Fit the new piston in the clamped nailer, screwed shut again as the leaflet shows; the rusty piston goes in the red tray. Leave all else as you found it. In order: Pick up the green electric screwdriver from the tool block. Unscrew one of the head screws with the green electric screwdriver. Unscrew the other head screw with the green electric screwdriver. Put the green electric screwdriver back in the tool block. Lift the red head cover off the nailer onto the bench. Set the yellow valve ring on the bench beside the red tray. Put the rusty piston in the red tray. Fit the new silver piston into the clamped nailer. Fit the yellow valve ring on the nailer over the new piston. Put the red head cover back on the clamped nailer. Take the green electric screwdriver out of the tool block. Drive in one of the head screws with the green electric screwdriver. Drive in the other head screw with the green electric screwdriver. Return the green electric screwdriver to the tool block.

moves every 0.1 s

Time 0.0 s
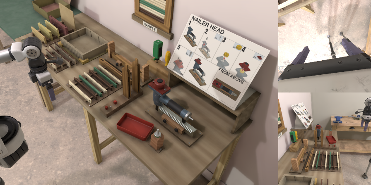C545 R399707461499600501562501421110e316671435

hold
R500497500
R500490500e500491500
R500482500e500482500
R500477500e500478500
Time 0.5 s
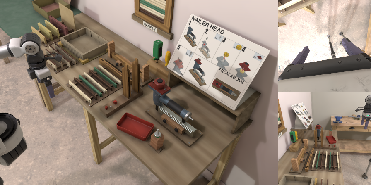C545 R399703461499600501562501421110e316667435

R500477500e500479500
R500478500e500479500
R500482500e499480500
R500489500e499484500
R500496500
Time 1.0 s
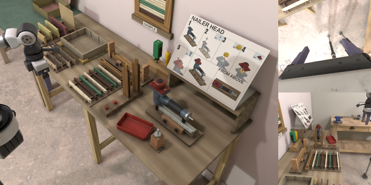C545 R399693461499600501562501421110e316656435

hold
hold
hold
hold
B502501500
B509504500
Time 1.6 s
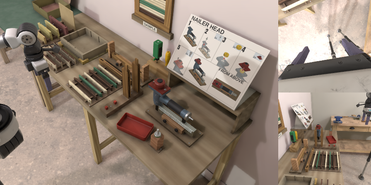C545 R399692461499600501562501421110e316655436

B519508500
B529512500
B538516501
B546520501
B553523501
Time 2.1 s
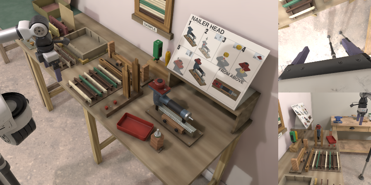C545 R407692477499600501562501421110e324655452

B557524500
B560525501
B561526501
B559525501
B556524500
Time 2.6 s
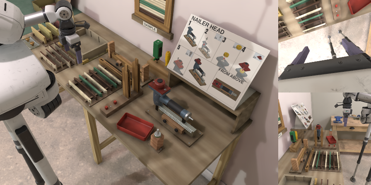C545 R423692506499600501562501422110e341655482

B552522500
B546519501
B537516501
B528512500
B519508500
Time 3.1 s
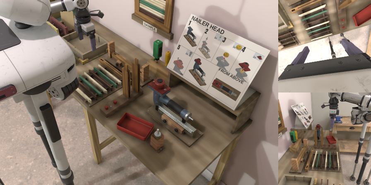C545 R436693531499600500562501422110e353655504

B509504500
hold
hold
hold
hold
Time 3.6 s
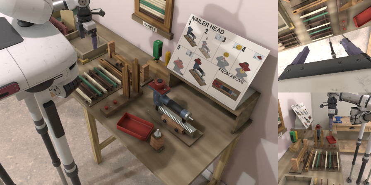C545 R437692533499600501562501422110e354655506

hold
hold
R508501500500497500500
R519502501500493500491
R533504502500489500500e524495526
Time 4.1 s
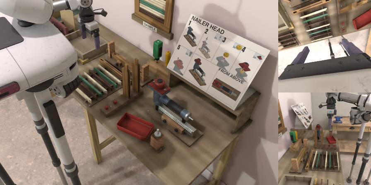C545 R441693533499600501566501425110e357653509

R544506503500485500485e535499538
R551507503500482500500e542501541
R553506503500481500488e546501538
R553506502500482500500e549506537
R553506502500482499494e549500529
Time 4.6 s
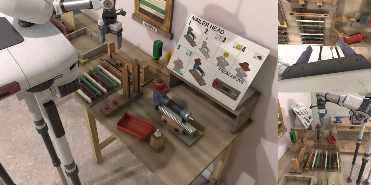C545 R465696535499600500585501447088e380654530

R553507503500481499500e548494521
R552507503500481500493e550501520
R552506503500482500500e551503517
R552506504501482499493e550500512
R552506503501481499500e551508512
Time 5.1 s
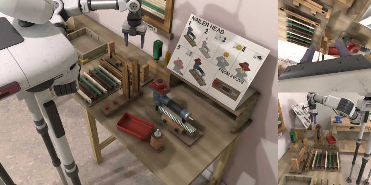C545 R496700537499600500598501482068e408653540

R552507503500481499494e551510509
R548508508500482499500e546504503
R542508513501482500500e539501500
R533509521501481499500e531502499
R525512529500481499500e523506500
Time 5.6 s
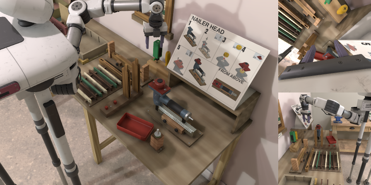C545 R521704542499600500598501517062e432656542

R515513539500482499500
R507514547501482499497
R502515550501481500497
R501515551501482500500
R501515551501482499500
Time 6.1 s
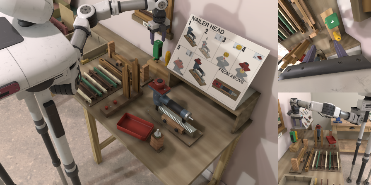C545 R525711563499600500588501547059e439662542

R500515549500483499500
R499511538500487500500
R499507525501492500500
R499503512501496500500
R499501504
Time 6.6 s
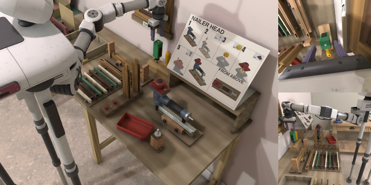C545 R525717583500600500574500567059e446667542

hold
hold
R503505497500499500500
R505512494
R505522494
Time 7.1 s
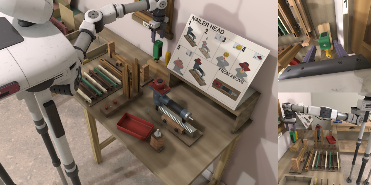C545 R526719582500600500574500568059e446668543

R503529497499499499500
R501532499
R500531499500500500500
R500526499
R500519500
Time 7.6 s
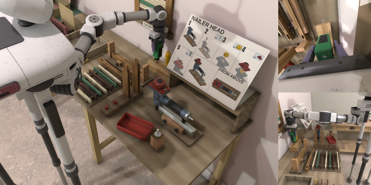C545 R527736581500600499573501568059e445675544

R500510500
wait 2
R500499500500500500460
R500500501500500500460
R500500501500500500460
R500500500
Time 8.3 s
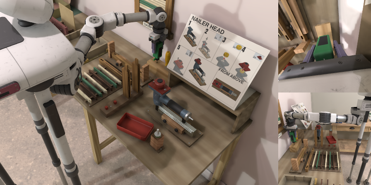C545 R527738581500600499573500568049e445676545

R500500499500500500460
R499500499500500500490
R500500500500500500490
R500500500499500500490
hold
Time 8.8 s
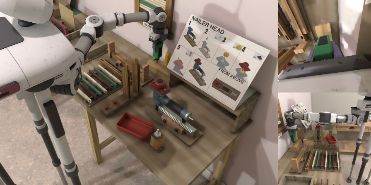C545 R527738581500600500573500568042e445676545

hold
R500500499500500500500
hold
R500500500
hold
hold
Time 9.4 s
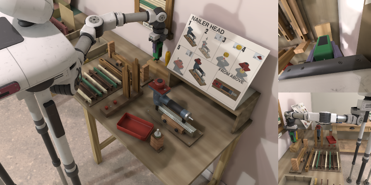C545 R527738581500600500573500568042e445676545

R500492500
R500482500
R500467500
R500455499501500500500
R500449499
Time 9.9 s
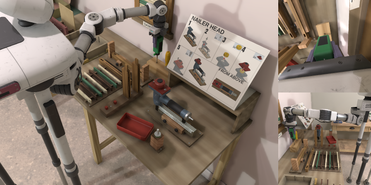C545 R527725581500600500573500568042e445670543

R500447500
R500447497
R500449491
R499456478
R499464465
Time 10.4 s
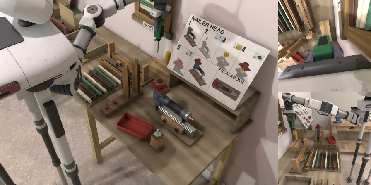C545 R527698576500600500573500568042e447658539

R498472456
R497477452
R498480451
R498481450499500500500e492489496
R496482450e494495499
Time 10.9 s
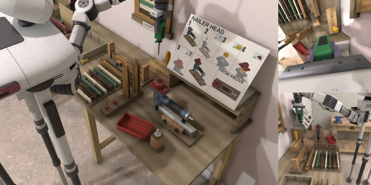C545 R526686551500600501573499568042e440649537

R495483450
R493486449
R490489448e496499500
R488491449e497503502
R487494450
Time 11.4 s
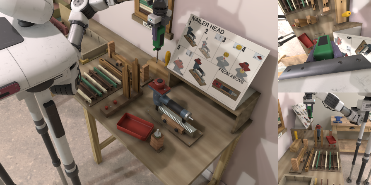C545 R522679523500600501573499568042e437646536

R487497450
R488500454499500501500e505506502
R493508471e508515507
R499514489e504512506
R501510498
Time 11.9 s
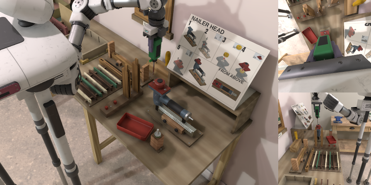C545 R517682505499600501573500568042e438648537

R500503499
hold
hold
R501504499500500499500
R502509498
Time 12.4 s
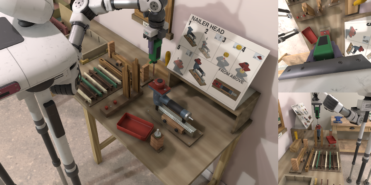C545 R518684504500600500573500568042e438649538

R502513497499500499500
R502514496
R501513498
R500510499
R500508500
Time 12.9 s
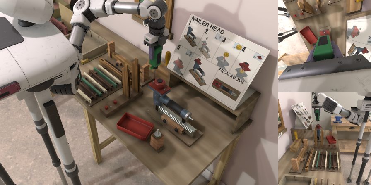C545 R519691503501600500573500568042e438653539

R500507500
hold
hold
hold
hold
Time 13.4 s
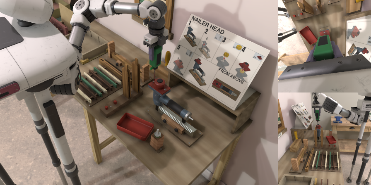C545 R518691503501600500573499568042e438653539

hold
hold
hold
hold
hold
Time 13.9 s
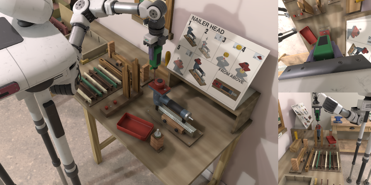C545 R518691503501600500573499568042e438653539

R501507500
hold
hold
hold
R501507500
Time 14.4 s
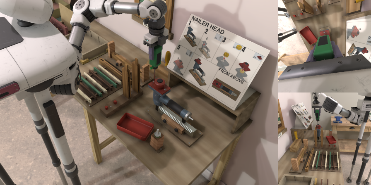C545 R518690503501600500573499568042e438652539

hold
hold
hold
R500507501
hold
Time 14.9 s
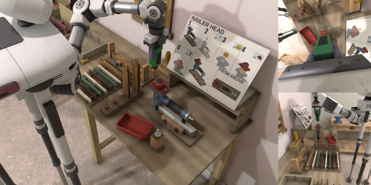C545 R518690503501600500573499568042e438652539

hold
R501508500
hold
hold
hold
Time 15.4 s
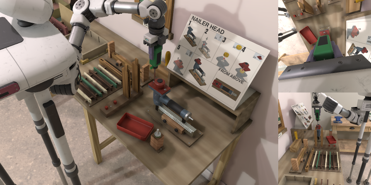C545 R518690503501600500573499568042e438652539

hold
R501500500
R501489500
R502471498
R505459493
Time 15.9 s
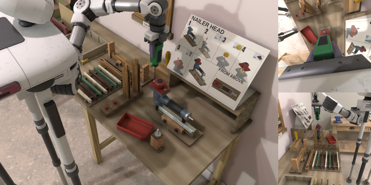C545 R519687503501600499573500568042e439650538

R517470480
R528490469
R529506470e534499488
R522515477e530514496
R510522488e518520504
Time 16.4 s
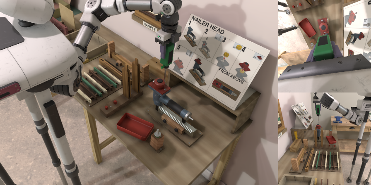C545 R531680490501600500573500568042e454647531

R503527496
R500523500
R499516500
R499511500
R499509500
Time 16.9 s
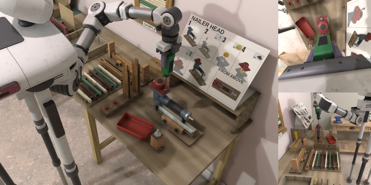C545 R531691489501600500573499568042e456653534

R500508500
hold
hold
hold
hold
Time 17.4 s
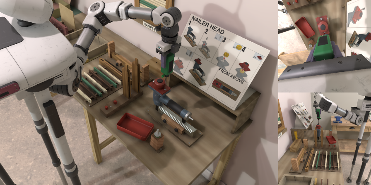C545 R531691489502600500573499568042e455653534

R501507500
hold
hold
hold
hold
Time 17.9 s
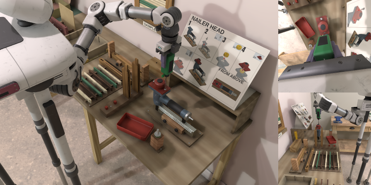C545 R531690489501600500573499568042e456653534

R501507501
hold
hold
hold
hold
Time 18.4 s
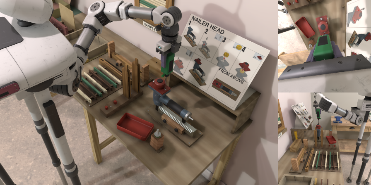C545 R531690489501600500573499568042e456653534

R501507500
hold
hold
hold
hold
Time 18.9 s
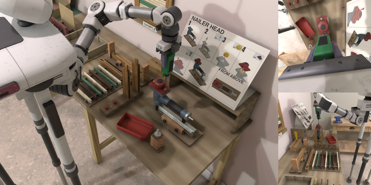C545 R531690489501600500573499568042e456653534

R501507501
hold
hold
R500507500
hold
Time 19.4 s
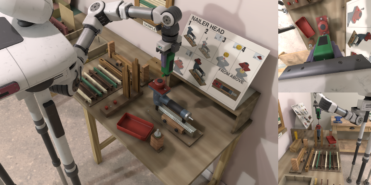C545 R531690489502600500573499568042e456653534

hold
hold
R501499500
R502491502
R507481510
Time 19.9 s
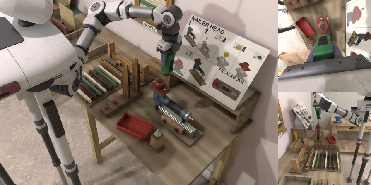C545 R532689490501600499573500568042e456652534

R513476519
R521486529
R525503534
R517525524
R507542510
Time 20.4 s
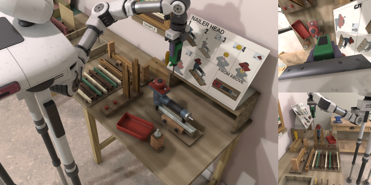C545 R541687503501600499573500568042e460654533

R501550502
R499551500
R499550499
R499547499
R497535497
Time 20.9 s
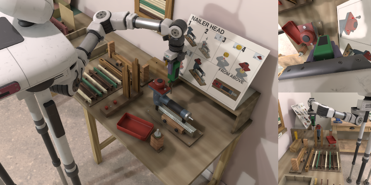C545 R542712504501600499573500568042e458667538

R495522496
R493510494
R493502493
R495499495500500500500
R498499498
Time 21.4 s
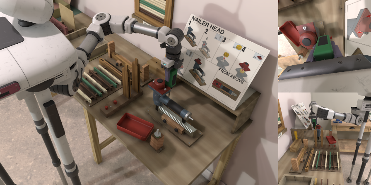C545 R539721501501600500573499568042e457669539

hold
hold
R505498505
R508495511
R499483515
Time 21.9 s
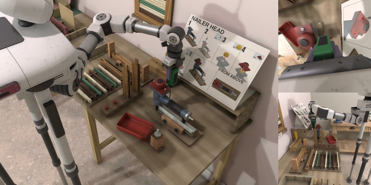C545 R541720504501600500573500568042e458669539

R488470517
R480460520
R478457521
R478457522
R478457523
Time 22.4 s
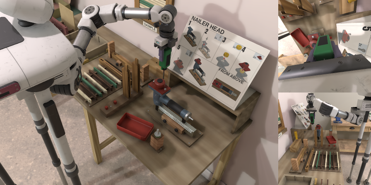C545 R530698515501600500573499568042e446661541

R482460528
R487466535
R495477543500501500500
R501489549
R504500552
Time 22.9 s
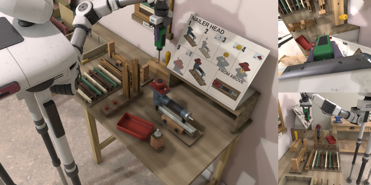C545 R525685534501600499574500568042e440656540

R503508552
R502513551
R502515551
R502516551
R502517550
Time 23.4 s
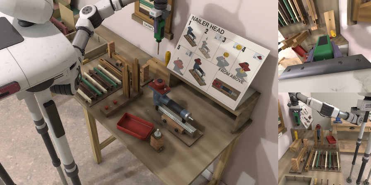C545 R526693565501600499574500568042e443661542

R502522547
R502528542
R502538529
R501543515501501500500
R501536505
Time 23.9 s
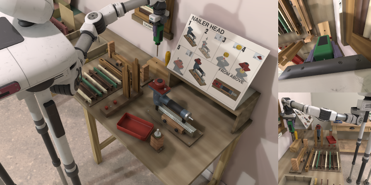C545 R527711581501600499574500567042e447670543

R501523501
R500510500
hold
R500499499
hold
R500500500
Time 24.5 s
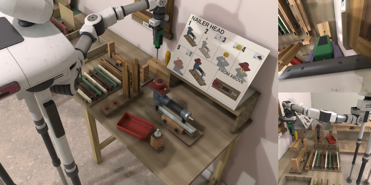C545 R527716581501600499574500567042e446674544

R500505500
R500511500
R500515500
R500517500
R500520499
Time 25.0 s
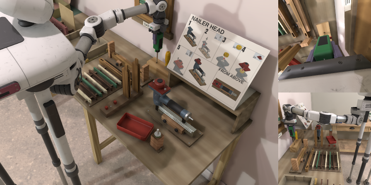C545 R527724581501600499574500567042e445677545

R499522499
R499524500
R500524500
R500521500
R500515500
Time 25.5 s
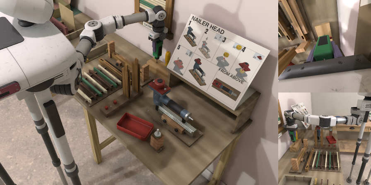C545 R527736581501600499574500567042e444683546

R500507500
hold
hold
R500500500501500500516
hold
hold
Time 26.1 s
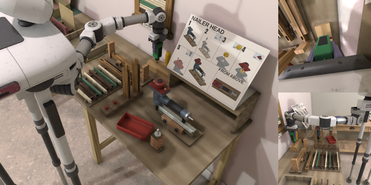C545 R527738581501600500574499567042e444684546

hold
hold
hold
R500498499
R500491500
